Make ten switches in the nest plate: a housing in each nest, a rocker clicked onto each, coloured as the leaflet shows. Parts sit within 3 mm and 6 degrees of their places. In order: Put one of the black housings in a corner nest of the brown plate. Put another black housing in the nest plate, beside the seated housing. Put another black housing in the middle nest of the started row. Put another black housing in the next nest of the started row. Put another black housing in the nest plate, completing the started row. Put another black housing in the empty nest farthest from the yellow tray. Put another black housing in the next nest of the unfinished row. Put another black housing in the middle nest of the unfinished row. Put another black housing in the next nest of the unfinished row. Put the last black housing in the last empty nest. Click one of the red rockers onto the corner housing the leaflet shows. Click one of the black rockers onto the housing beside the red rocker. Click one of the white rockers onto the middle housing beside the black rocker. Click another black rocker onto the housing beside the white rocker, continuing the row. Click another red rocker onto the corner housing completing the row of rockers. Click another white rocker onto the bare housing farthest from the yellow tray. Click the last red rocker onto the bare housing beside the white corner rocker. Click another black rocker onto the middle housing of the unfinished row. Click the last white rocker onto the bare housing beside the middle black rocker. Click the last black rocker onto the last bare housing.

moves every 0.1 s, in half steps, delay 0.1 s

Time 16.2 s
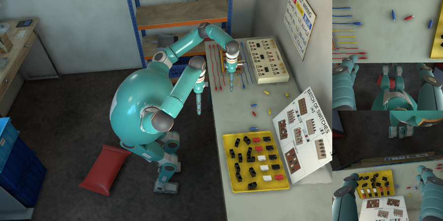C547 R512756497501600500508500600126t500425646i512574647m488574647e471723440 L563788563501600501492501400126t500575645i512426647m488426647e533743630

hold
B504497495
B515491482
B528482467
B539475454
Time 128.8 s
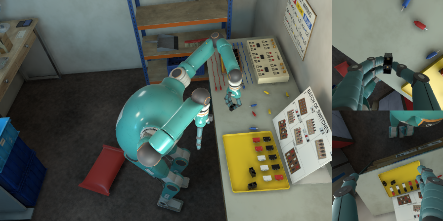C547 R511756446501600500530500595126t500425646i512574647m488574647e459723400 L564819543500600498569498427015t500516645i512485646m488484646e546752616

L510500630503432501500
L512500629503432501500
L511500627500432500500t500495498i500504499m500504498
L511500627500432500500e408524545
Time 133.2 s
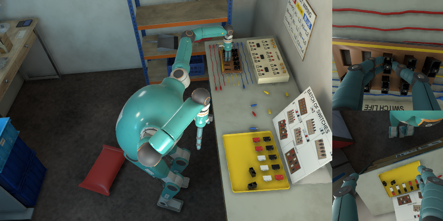C547 R511756446501600500530500595126t500425646i512574647m488574647e459723400 L575831668500600498504502600014t500516645i512485646m488485646e506761642

Lt500499500i500501500m500501500
Lt500502500i500498500m500498500
Lt500503500i500497500m500497500
L500500500t500503500i500496500m500496500
Lt500506500i500494500m500494500
Li500494500
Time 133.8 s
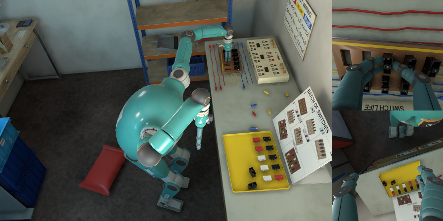C547 R511756446501600500530500595126t500425646i512574647m488574647e459723400 L575831668500600498504502600020t500519645i512482646m488482646e506761642

hold
L500496500t500502500m500498500
L500490500
L499474498t500501500
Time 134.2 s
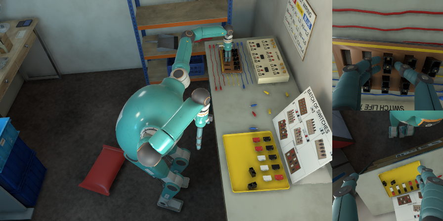C547 R511756446501600500530500595126t500425646i512574647m488574647e459723400 L575831668500600498504502600030t500524645i512477647m488477646e506761642

L500456496500502500500
L500448482500508500500
L498454461500516500500e482504505
L494470431500524500500e474506507
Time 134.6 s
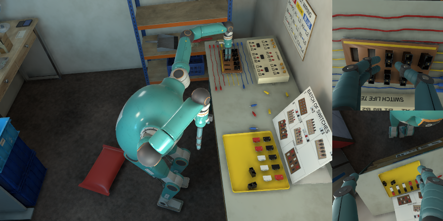C547 R511756446501600500530500595126t500425646i512574647m488574647e459723400 L574821665500600498508502600031t500525645i512477647m488476646e503760642

L491486403500536500500e471504506
L489498387501544502500e475502504
L492500378500546500500e486502503
L491500377498546501500e498504501
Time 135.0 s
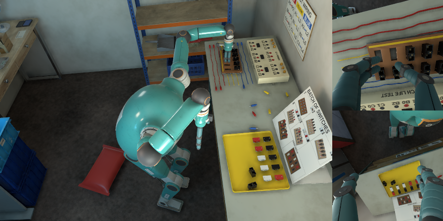C547 R511756446500600500530500595126t500425646i512574647m488574647e459723400 L573819648500600499531501595031t500525645i512477647m488476646e498761643

L491500377498546501500
L491502377500546500500
L491500377500546500500
L491500386498544501500e538500494
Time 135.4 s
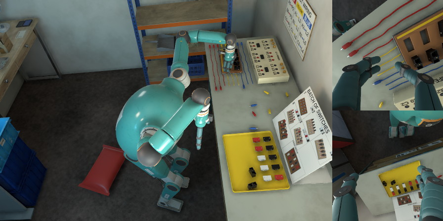C547 R511756446500600500530500595126t500425646i512574647m488574647e459723400 L571819621500600500561500579031t500525645i512476647m488476646e499761643

L493500403498538501500
L495500428498526501500
L495502460498514501500
L498500483500508500500
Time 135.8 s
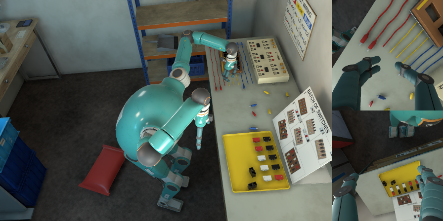C547 R511756446501600500530500595126t500425646i512574647m488574647e459723400 L569818600500600500580500560031t500525645i512476647m488476646e507760641

hold
hold
hold
B501499501
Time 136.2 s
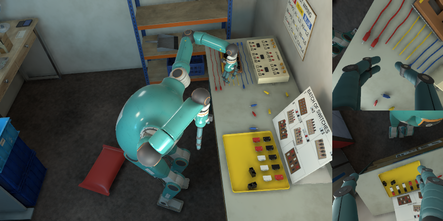C547 R511756446501600500530500595126t500425646i512574647m488574647e459723400 L569818598500600501582500557031t500525645i512476647m488476646e508760641

B506494504
B512487508
B518480511
B522474514
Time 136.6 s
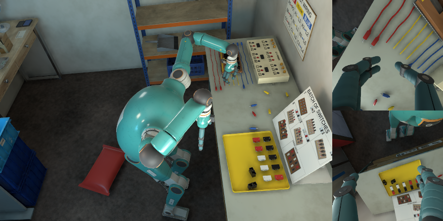C547 R514756443501600500529500596126t500425646i512574647m488574647e461723397 L569819596500600500581500558031t500525645i512476647m488476646e508760639

B526470517
B529467520
B530466520
B530467520
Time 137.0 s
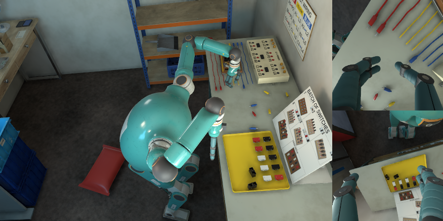C547 R525756430501600500524500597126t500425646i512574647m488574647e474723382 L572818586500600500578500563031t500525645i512476647m488476646e509760626

B528469518
B525472516
B520477514
B515483510
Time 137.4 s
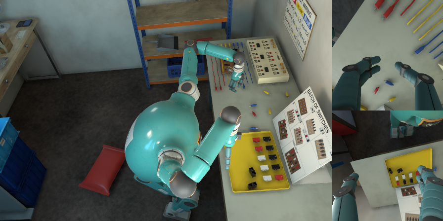C547 R537757418500600500519500598126t500425646i512574647m488574647e489723367 L576818576500600501575500567031t500525645i512476647m488476646e510760613

B509489506
hold
hold
hold
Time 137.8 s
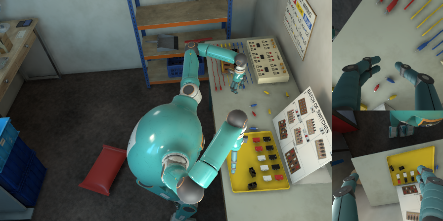C547 R541757415500600500517500599126t500425646i512574647m488574647e495723362 L577818573500600501574500568031t500525645i512476647m488476646e511760608

hold
hold
hold
hold
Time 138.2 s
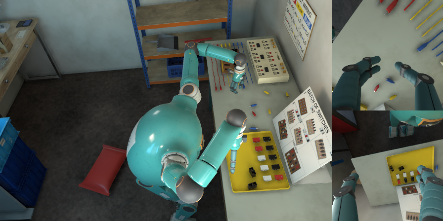C547 R541757415501600500517500599126t500425646i512574647m488574647e495723362 L577818574500600501574500568031t500525645i512476647m488476646e511760608

L500500500
L501500493500502500500
L499500480500508500500
L497500450500520500500
L497500419500530500500
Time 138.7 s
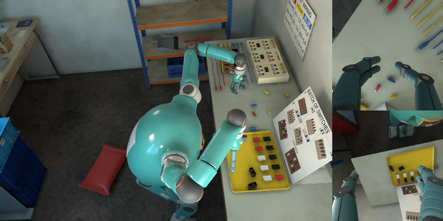C547 R541756415501600500517500599126t500425646i512574647m488574647e495723362 L577818572500600501575500566031t500525645i512476647m488476646e512759608

L496500392500540500500
L495500377498546501500
L492500371498548501500
L492500371500548500500
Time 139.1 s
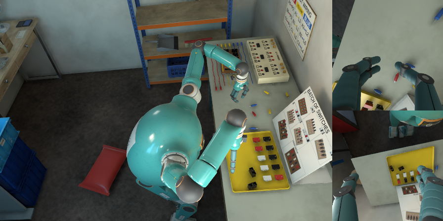C547 R541756415501600500517500599126t500425646i512574647m488574647e495723362 L576818551500600501591500542031t500525645i512476647m488476646e525757604

L494500370498548501500e608478438
L495500368498548501500e607472425
L493500369498550501500
L492502371498550501500
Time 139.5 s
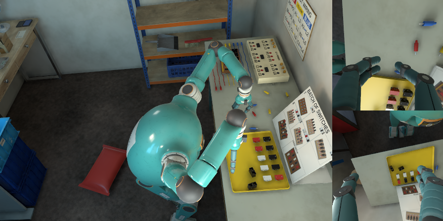C547 R541756415501600500517500599126t500425646i512574647m488574647e495723362 L575818523500600501600500508031t500525645i512476647m488476646e548752591

L494502370498548501500
L494500370497548499500
L494500370497548499500e566492379
L494500370498548501500e554494373
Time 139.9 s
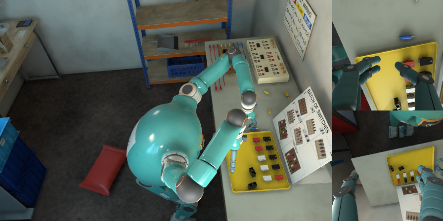C547 R541756415501600500517500599126t500425646i512574647m488574647e495723362 L573819495500600501596500471031t500525645i512476647m488476646e568750568

L492500371498548501500e543500373
L492500371497548499500e531506376
L494500370497550499500e519508375
L494502370497550499500
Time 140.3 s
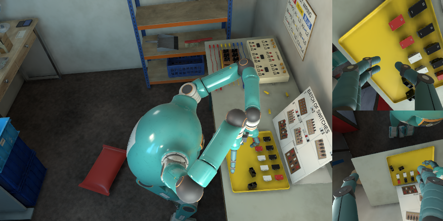C547 R541756415501600500517500599126t500425646i512574647m488574647e495723362 L572819467500600501579501439031t500525645i512476647m488476646e578750540

L492500371499548498500
L493500373499548498500
L494500375497548499500
L496502387497542499500
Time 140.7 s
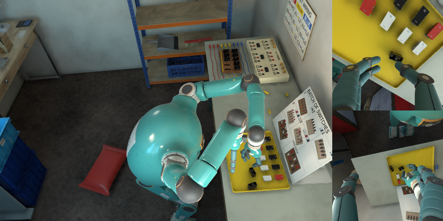C547 R541756415501600500517500599126t500425646i512574647m488574647e495723362 L571819439500600501552501415031t500525645i512476647m488476646e578753512

L497504411497534499500
L499510440497524499500
L501520470
L502528490499502498500
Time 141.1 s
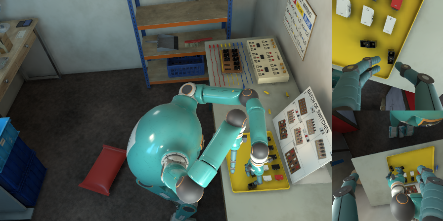C547 R541756415501600500517500599126t500425646i512574647m488574647e495723362 L570820419499600500528501404031t500525645i512476647m488476646e573758494

L502524499
L500516500
hold
hold
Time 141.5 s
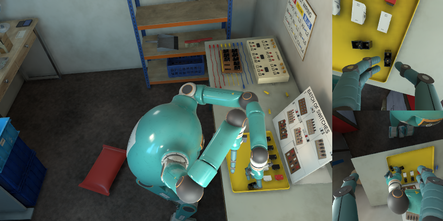C547 R541756415501600500517500599126t500425646i512574647m488574647e495723362 L570824418500600500527500404031t500525645i512476647m488476646e573760492

hold
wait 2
L500506500500502500500
L502512499
L502518499
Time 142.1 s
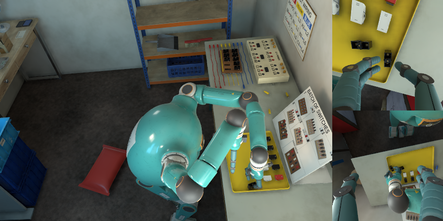C547 R541756415501600500517500599126t500425646i512574647m488574647e495723362 L570825418500600500527500404031t500525645i512476647m488476646e573761492

L500520500
L500522500
L500520500t500496500i500504500m500504500
L502514499t500495500i500505500
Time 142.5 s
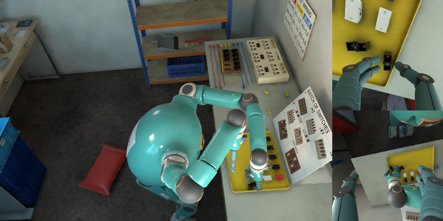C547 R541756415501600500517500599126t500425646i512574647m488574647e495723362 L570829418500600500526500404031t500525645i512476647m488476646e573763492

L500510500m500504500
Lt500495500i500505500m500504500
Lt500496500i500504500m500504500
Lt500496499i500503499m500503499
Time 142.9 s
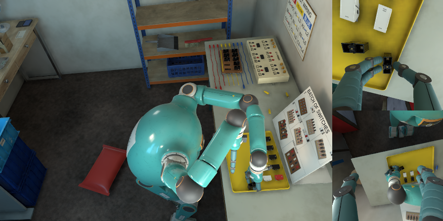C547 R541756415501600500517500599126t500425646i512574647m488574647e495723362 L570832418500600500527500404022t500520645i512481647m488480646e573764492

Lt500488495i500510497m500509497
Lt500484493i500512495m500512496
L500492500
L500484500i500512496
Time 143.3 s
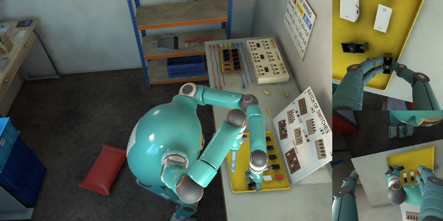C547 R541756415501600500517500599126t500425646i512574647m488574647e495723362 L570831418500600500527500404014t500516644i512484646m488484646e573764492

L500472500i500511496
L501462502t500487495
L503458501
L500460500
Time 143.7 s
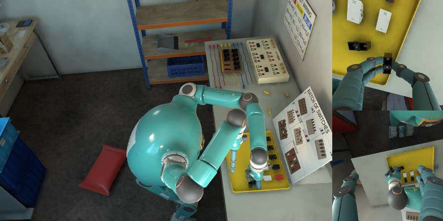C547 R541756415501600500517500599126t500425646i512574647m488574647e495723362 L570826418500600500527500404014t500515644i512485646m488484646e573761492

L499468498t500488496i500510497m500509497
L500478500t500489496i500509497
hold
L500498500t500490496i500508497m500508497
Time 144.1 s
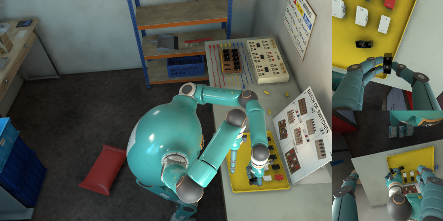C547 R541756415501600500517500599126t500425646i512574647m488574647e495723362 L570819418500600500527500404014t500515645i512485646m488484646e572758492

Lt500491497m500507498
Lt500492497i500507498m500506498
Lt500493497i500506498
L499500507501498502500m500505498
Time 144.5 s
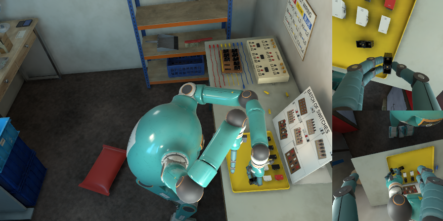C547 R541756415501600500517500599126t500425646i512574647m488574647e495723362 L570819418500600500527500404015t500516645i512484646m488484646e572758492

L499500521499494503500t500494497e507488519
L500500549498484501500e519484551
L503498580499472498500t500492497m500506498
L503500606500464500500t500490496i500508497m500507497
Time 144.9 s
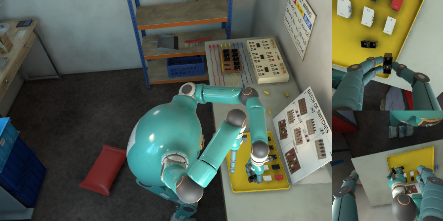C547 R541756415501600500517500599126t500425646i512574647m488574647e495723362 L570819423499600500532500405015t500516645i512484646m488484646e574756498

L503496620500460500500t500488496i500510497m500509497
L503500629501456502500
L503500629501456502500
L504500631503456501500e495486626
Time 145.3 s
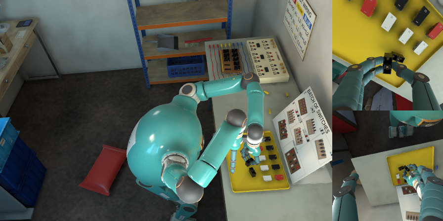C547 R541756415501600500517500599126t500425646i512574647m488574647e495723362 L571819448500600499558499418014t500516645i512485646m488484646e579752522

L503500629503456501500t500491497i500508497m500508498e482482624
L503500629501456502500t500492497i500507497m500506498
L503500629501456502500t500493497
L501500630502456504500t500494498i500505498m500505499
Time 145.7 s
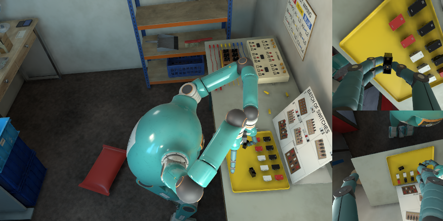C547 R541757415501600500517500599126t500425646i512574647m488574647e495723362 L571819479500600498583499445014t500516645i512485646m488484646e574750557

L501500630501456502500t500495498m500504499
L503500629503456501500i500504499e422504623
L503500629503458501500e409504612
L503498629501458502500
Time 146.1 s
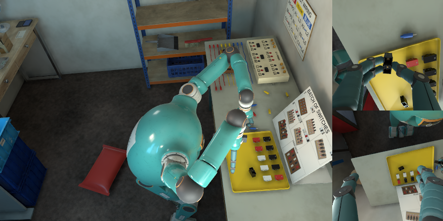C547 R541756415501600500517500599126t500425646i512574647m488574647e495723362 L571819503500600498596500471015t500516645i512485646m488484646e562751578

L503498629501456502500
L503500629503456501500
L503500629503458501500
L501500630501456502500
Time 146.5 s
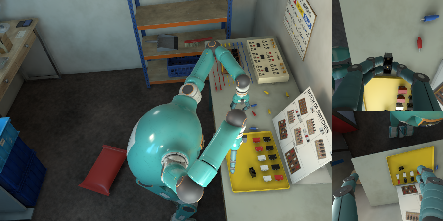C547 R541756415501600500517500599126t500425646i512574647m488574647e495723362 L572819531500600498600500503015t500516645i512484646m488484646e538754598

L503500629500456500500
L503500629502458499500t500495498e401516526
L503500629503458501500e415518519
L503498629501456502500e429518511
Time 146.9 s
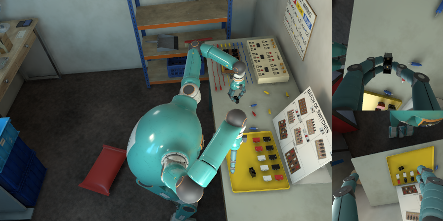C547 R541756415501600500517500599126t500425646i512574647m488574647e495723362 L572819559500600498594501535015t500516645i512484646m488484646e514758607

L503500629503456501500
L500502628503456501500
L500500628502456499500t500494498i500506498m500505498
L502498627500456500500e478502500
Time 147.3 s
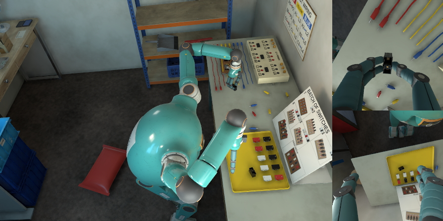C547 R541756415501600500517500599126t500425646i512574647m488574647e495723362 L572819586499600498578502563015t500516645i512484646m488484646e501760608

L503500629501458502500e494504501
L503500629503458501500e504500500
L503500629503456501500e515498499
L503498629503456501500e527498500
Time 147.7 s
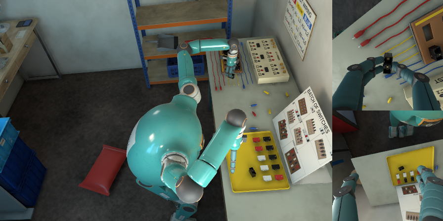C547 R541757415501600500517500599126t500425646i512574647m488574647e495723362 L573819614499600497554503584015t500516645i512485646m488484646e499760608

L504500626503458501500e540498500
L504500622503458501500
L505502614503460501500
L504510588502470499500
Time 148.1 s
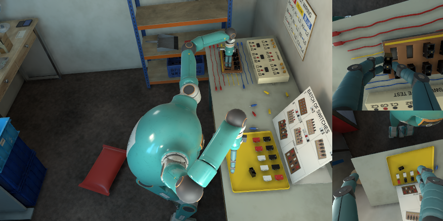C547 R541756415501600500517500599126t500425646i512574647m488574647e495723362 L573819641499600497524503597015t500516645i512485646m488484646e507760608

L505518558502482499500
L504528529503490501500
L504532512
L502526504
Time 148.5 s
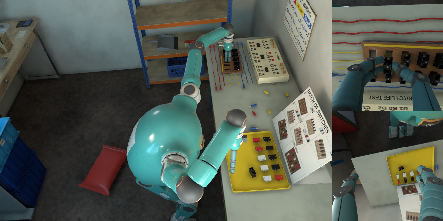C547 R541756415501600500517500599126t500425646i512574647m488574647e495723362 L573824655499600497507503600015t500516645i512485646m488484646e519760607

L502514499
L502506499
hold
hold
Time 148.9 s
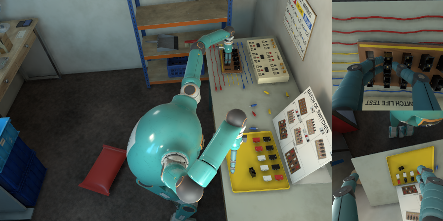C547 R541756415501600500517500599126t500425646i512574647m488574647e495723362 L573826656499600497507503600015t500516645i512485646m488484646e519760607

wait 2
L502502499t500489496i500509497m500509497
L502504499500498500500t500483493i500514495m500513495
L502506499500496500500
L502508499t500483493m500513495
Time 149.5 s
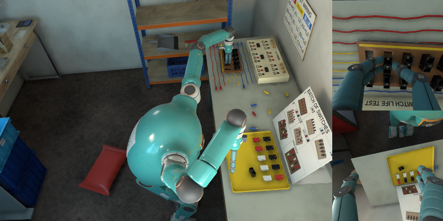C547 R541756415501600500517500599126t500425646i512574647m488574647e495723362 L574827655499600497506503600014t500516645i512485646m488485646e520760607

L503508501t500484493
L503510501t500485494i500513495m500512496
L500512500t500486494i500512495
L500512500m500511496
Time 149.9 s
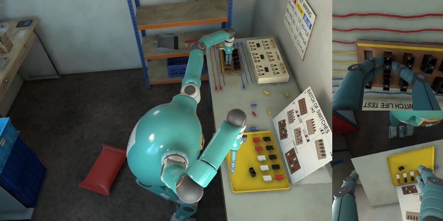C547 R541756415501600500517500599126t500425646i512574647m488574647e495723362 L574829655499600497505503600014t500515645i512485646m488485646e520760607

L502514499
L503516501t500487495
hold
L504506498
